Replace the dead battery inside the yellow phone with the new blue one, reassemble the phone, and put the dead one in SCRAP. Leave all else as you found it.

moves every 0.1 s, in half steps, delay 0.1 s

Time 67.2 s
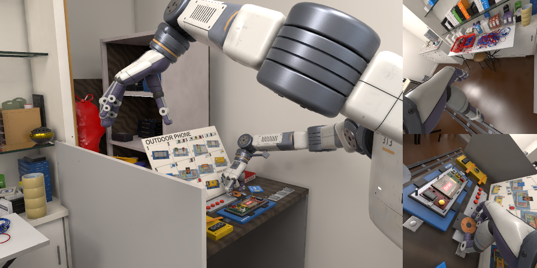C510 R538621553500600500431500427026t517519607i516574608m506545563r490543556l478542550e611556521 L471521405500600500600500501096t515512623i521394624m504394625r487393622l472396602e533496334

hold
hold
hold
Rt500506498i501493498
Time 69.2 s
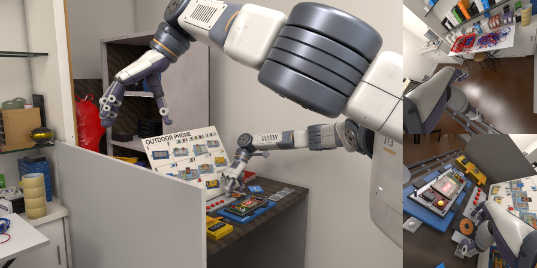C510 R538620553500600500430500428046t513504616i515586617m506544574r490541566l478540559e612555522 L471521405500600500600500501096t515512623i521394624m504394625r487393622l472396602e533496334

R506472474499536498500t501502500
R508468463500550500500t502505500i500498499
R512474456500558500500t502506500
R510482457501560502500i500498499e585538467
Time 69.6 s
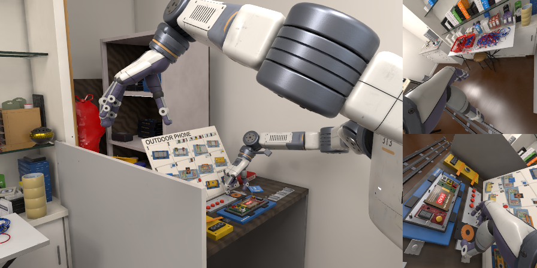C510 R539615547500600500413500451042t515507616i515585617m506544574r490540566l479539560e626559518 L471521405500600500600500501096t515512623i521394624m504394625r487393622l472396602e533496334

R510488457500562500500e576540463
R507492457500562500500e564550458
R509494456500562500500e553544460
R509496456498562501500e546542460
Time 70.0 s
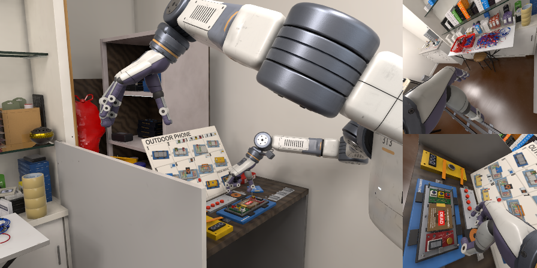C510 R541613539500600501401500489040t515509615i515585617m506544574r490540566l479539560e639567511 L471521405500600500600500501096t515512623i521394624m504394625r487393622l472396602e533496334

R509500456498562501500e536546458
R507502457500562500500e526544462
R507506457500562500500
R507506457500562500500
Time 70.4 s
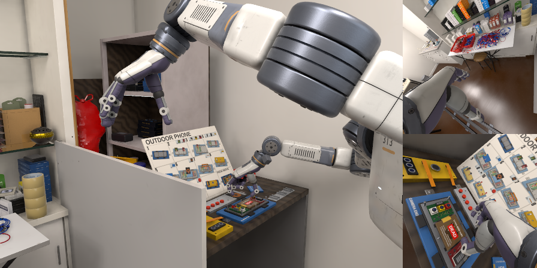C510 R543613530500600501404500529040t515509615i515585617m506544574r490540566l479539560e645575504 L471521405500600500600500501096t515512623i521394624m504394625r487393622l472396602e533496334

R510510457500562500500
R508514458500560500500
R506520466500550500500
R505522476500536500500
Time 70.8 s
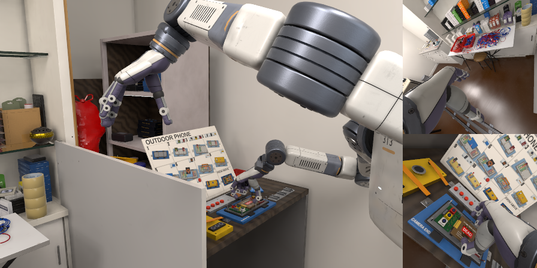C510 R544615523500600501422499562038t514511615i515585617m506544574r490540566l479539560e645582499 L471521405500600500600500501096t515512623i521394624m504394625r487393622l472396602e533496334

R504522486
R501514495500508500500
hold
hold
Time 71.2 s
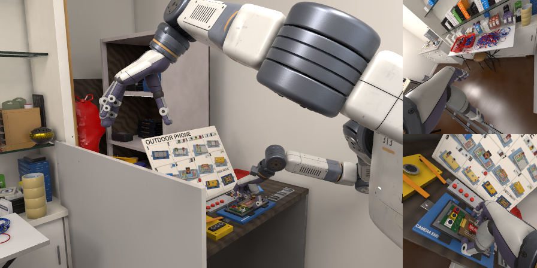C510 R545617521500600501428499569040t514510615i515585617m506544574r490540566l479539560e644584497 L471521405500600500600500501096t515512623i521394624m504394625r487393622l472396602e533496334

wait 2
Ri500499499
hold
Rt501499501
hold
Ri500501501
Rt501504494i500496494
R501506502t501506499i500494499l500500499
R501506502t502517497i502483496m500500497r500500498l500500498
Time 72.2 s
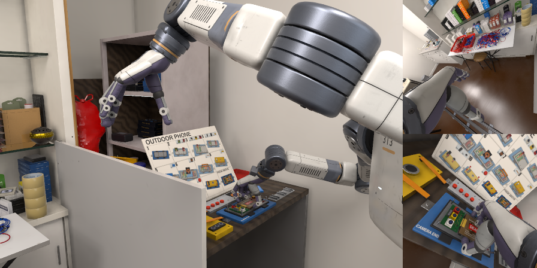C510 R545618521500600500427500569034t515513612i515580612m506544574r490540566l479539559e644584497 L471521405500600500600500501096t515512623i521394624m504394625r487393622l472396602e533496334

R501504502t502520496i503481495r500500497l500500497
Rt501514496i502488495m500500497
Rt500508497i501493497m500500497r500500497l501500498
Rt500507499m500500497r500500497l500500498
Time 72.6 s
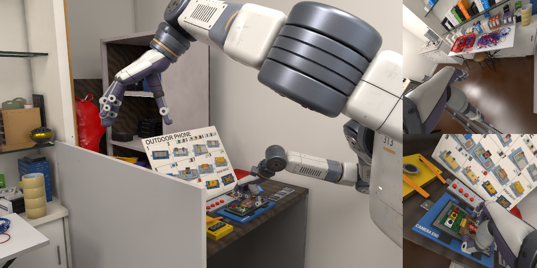C510 R545618521500600501427499569030t515516612i516578612m506544570r490540563l479540557e644584497 L471521405500600500600500501096t515512623i521394624m504394625r487393622l472396602e533496334

Ri501492498m500500497l500500498
Rt500508499m500500497r500501498l500500498
Rm500500497r500501498l500501498
hold
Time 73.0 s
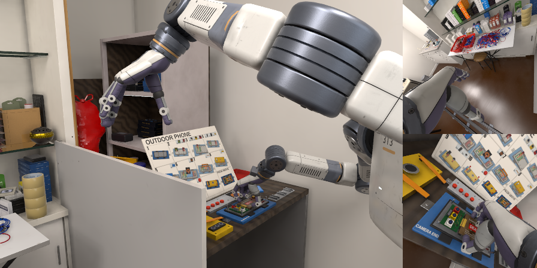C510 R545618521500600501428499569031t515515611i516578612m507544566r490541559l479540554e644584497 L471521405500600500600500501096t515512623i521394624m504394625r487393622l472396602e533496334

Rm500500498r499501498l500501498
hold
Rm500501498r500501498l500501498
R501504502r500501498
R501502502
R501498502
R500494500i501493498r500501499
R500490500
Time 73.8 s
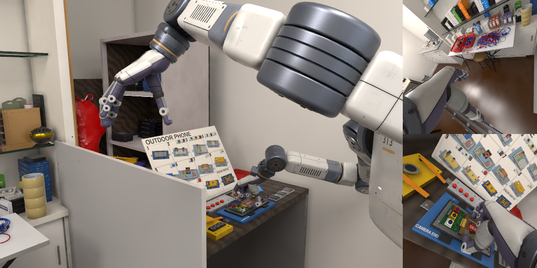C510 R545618521500600500427500569031t515515612i516578612m507545563r490542556l478542551e644584497 L471521405500600500600500501096t515512623i521394624m504394625r487393622l472396602e533496334

R500484500
R500482500m500500499
R501478502
R507478508
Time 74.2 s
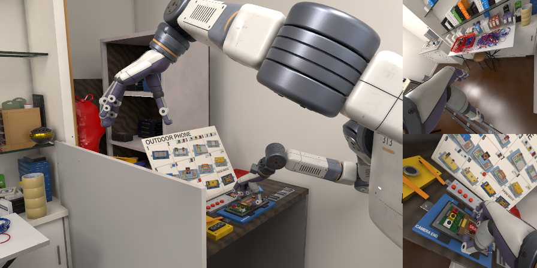C510 R545615521500600501427500569031t515515612i516578612m507545563r490543556l478542551e644584498 L471521405500600500600500501096t515512623i521394624m504394625r487393622l472396602e533496334

R515478519500502500500
R530480543500504500500
R544480567499506503500e528486493
R550482587501508502500
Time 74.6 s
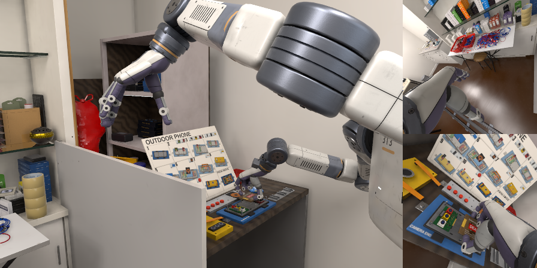C510 R548611526500600501428499570031t515515612i516578612m507545562r490543556l478542551e647582497 L471521405500600500600500501096t515512623i521394624m504394625r487393622l472396602e533496334

R549486596502510503500
R541490603502510503500
R534492607502510503500
R527494607501510502500
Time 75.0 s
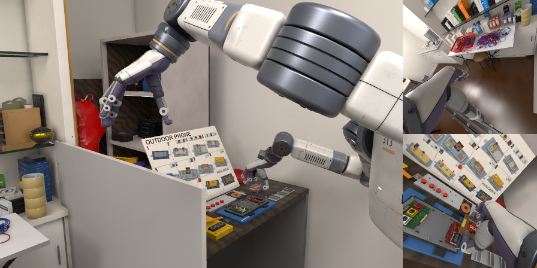C510 R557608544497600501433498574031t515515612i516578612m507545562r490543556l478542551e650580497 L471521405500600500600500501096t515512623i521394624m504394625r487393622l472396602e533496334

R520494611501510502500e483482526
R511496611502512503500e472480532
R505496613504512502500e465480536
R495500611504512502500e455480538
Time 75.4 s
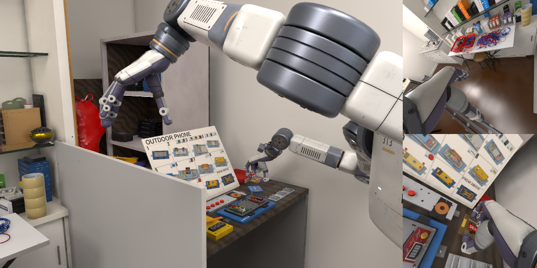C510 R561607565496600501438496579031t515515612i516578612m507545562r490543556l478542551e645577503 L471521405500600500600500501096t515512623i521394624m504394625r487393622l472396602e533496334

R488500611504510502500e446476543
R480502609504510502500e437472543
R474504607504510502500e429468546
R464506606504510502500e419460547
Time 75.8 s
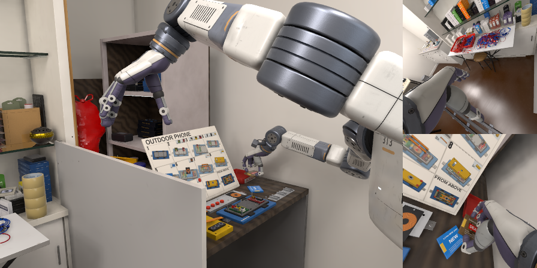C510 R558608586494600503444494582031t515515612i516578612m507545562r490543556l478542551e633572511 L471521405500600500600500501096t515512623i521394624m504394625r487393622l472396602e533496334

R457508601502510503500
R455508591504510502500
R456510576503508501500
R466512552503506501500
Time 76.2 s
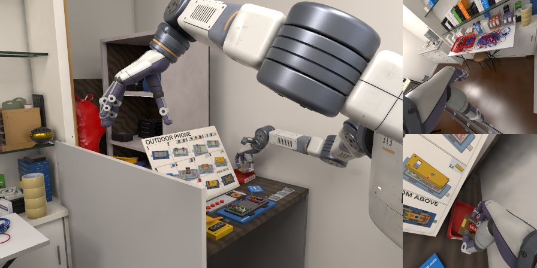C510 R551609605493600504449493586031t515515612i516578612m507545562r490543556l478542551e616563519 L471521405500600500600500501096t515512623i521394624m504394625r487393622l472396602e533496334

R476510535
R488510519503502501500
hold
hold
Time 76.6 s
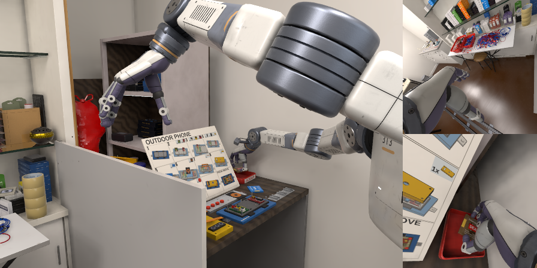C510 R547611611492600505451492587031t515515612i516578612m507545562r490543556l478542551e609560520 L471521405500600500600500501096t515512623i521394624m504394625r487393622l472396602e533496334

R500502500
hold
hold
hold
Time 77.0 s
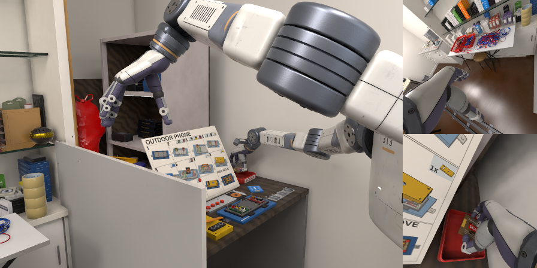C510 R547612611493600505451492587031t515515612i516578612m507545562r490543556l478542551e609560520 L471521405500600500600500501096t515512623i521394624m504394625r487393622l472396602e533496334

R498512497
R500524496
R500532496
R501530497500498500500t501508498
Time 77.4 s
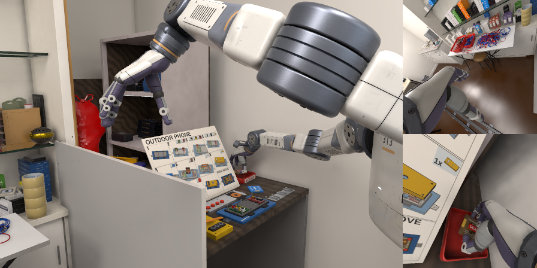C510 R547615611493600505451492587031t515515612i516578612m507545562r490543556l478542551e608562519 L471521405500600500600500501096t515512623i521394624m504394625r487393622l472396602e533496334

R499526498
R501522497
R500514500
R500510500
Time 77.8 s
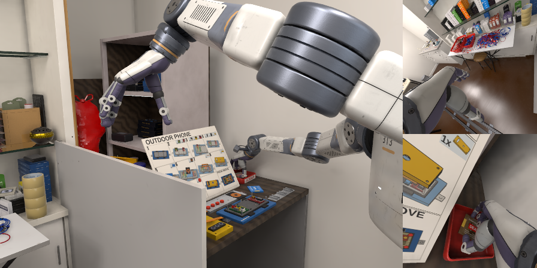C510 R547620610493600505450492586031t516515611i516578612m507545562r490543556l478542551e607564519 L471521405500600500600500501096t515512623i521394624m504394625r487393622l472396602e533496334

hold
R500502500
hold
hold
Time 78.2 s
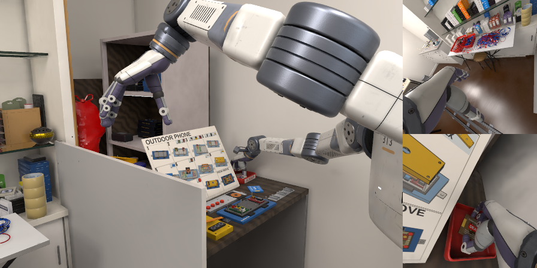C510 R547621610493600505450492586031t516515611i516578612m507545562r490543556l478542551e607564519 L471521405500600500600500501096t515512623i521394624m504394625r487393622l472396602e533496334

hold
Rt500504500i500496499
Rt499500500i500499500
R500498500t500499503i500502504
Rt500498504i500503505
Rt500498503
Rt499498502i500501501
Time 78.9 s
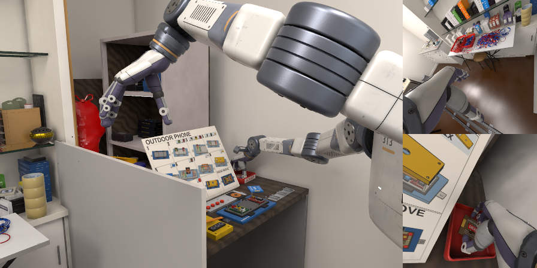C510 R547620610493600505450492586035t515513615i516581617m507545562r490543556l478542551e607564519 L471521405500600500600500501096t515512623i521394624m504394625r487393622l472396602e533496334

R500500500t500499501
R500496500
R500490500t500499501m500499502r500499501l500499501
R500480500t500498500i500501500m500499503r500499502l500499502
R500474500i500502500m500499507r500499504l501498503
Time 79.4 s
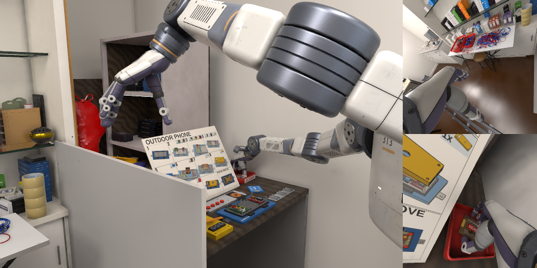C510 R547619610493600505450492586035t515512616i516581617m507545563r490542556l478541551e607563519 L471521405500600500600500501096t515512623i521394624m504394625r487393622l472396602e533496334

R500470500t500498499i500503500m500499507r500499503l501499505
R506470494m500499507r500499506
R516472484t500499500m500500505l500500502
R533476465500498500500r500499505l500500502
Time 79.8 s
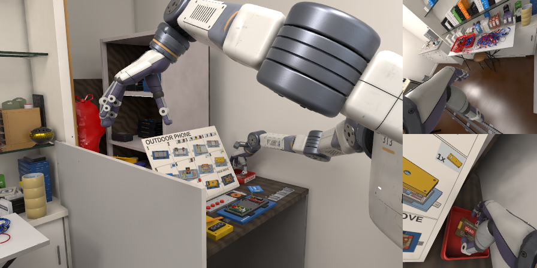C510 R547614610493600505450492586038t515510615i516584617m507543571r490541562l479540556e612562519 L471521405500600500600500501096t515512623i521394624m504394625r487393622l472396602e533496334

R553480444498496501500r500500502
R564482431497484499500m500500501r500500502l500500502e605532469
R561488425498468497500t499499500
R547494426498452497500l500500501
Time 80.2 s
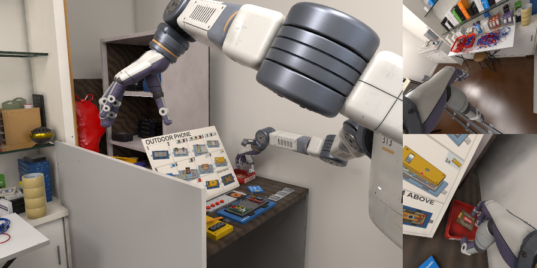C510 R557610599493600504445492583039t516510616i516584617m507543574r490540565l478540558e630567514 L471521405500600500600500501096t515512623i521394624m504394625r487393622l472396602e533496334

R533500433498446497500
R523504440498442497500l501500501
R516506447498442497500
R510510450498442497500
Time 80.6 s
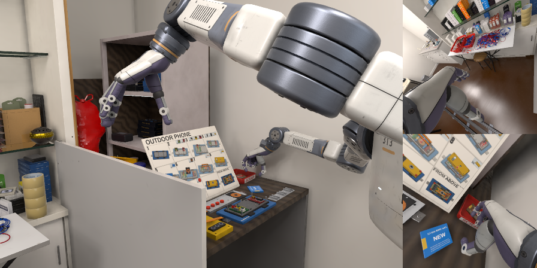C510 R563609587494600502420494560040t515509616i516584617m507543574r490540566l479540559e638571510 L471521405500600500600500501096t515512623i521394624m504394625r487393622l472396602e533496334

R505510453498444497500
R502512455500444496500l500499500
R497514455500444496500
R494520457500444496500
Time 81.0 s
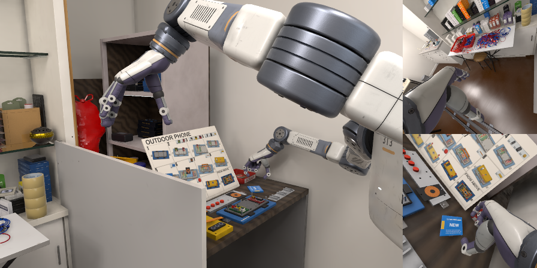C510 R564611578497600500404497527040t515509616i516584617m507543574r490540566l479539559e638571510 L471521405500600500600500501096t515512623i521394624m504394625r487393622l472396602e533496334

R490526459500446496500
R491530468501454497500
R492528479501470497500e488496507
R496524489501484497500
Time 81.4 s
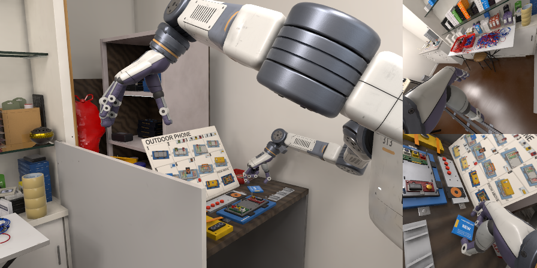C510 R563616571499600500400499494040t515509616i516584617m507543574r490540566l479539559e635571511 L471521405500600500600500501096t515512623i521394624m504394625r487393622l472396602e533496334

R500516496
R499508498500498500500
hold
hold
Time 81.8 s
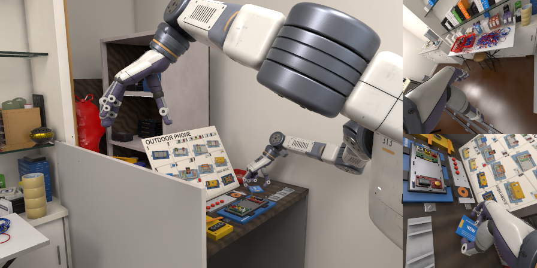C510 R562619570500600500401500490040t515509616i516584617m507543574r490540566l479539559e634571511 L471521405500600500600500501096t515512623i521394624m504394625r487393622l472396602e533496334

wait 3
R501506502
R501510502
R500514500
R500514500
